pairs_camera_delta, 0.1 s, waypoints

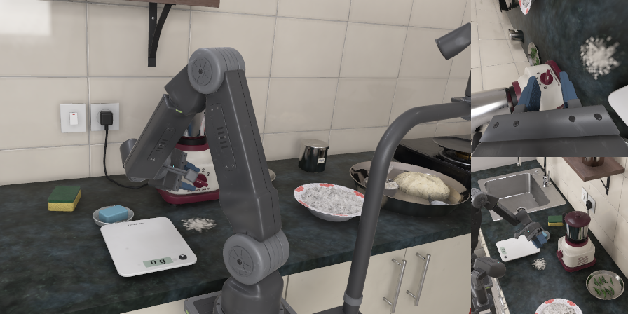R -116 53 1125, 58 32 75, -21 95 -24, 36. Camera 551, 8 -94 -33

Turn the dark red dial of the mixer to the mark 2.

position x=+32 y=+25 z=+58 rotation rx=+18.2 ry=-0.5 rz=+17.3
